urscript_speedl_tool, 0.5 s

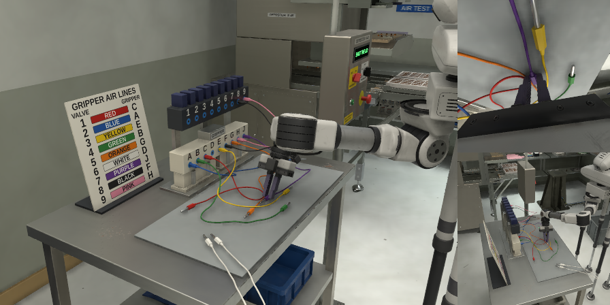R 129 626 1270, -27 91 -32, 78 2 -62, 13. Base. Camera 652, 0 35 93, 100 0 0

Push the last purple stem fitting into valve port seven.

speedl(in_tool([-0.025, -0.003, -0.059, 0.05, 0.00, 0.09]), a=5)
rq_move(255)
set_base([0.000, 0.000, 0.000])
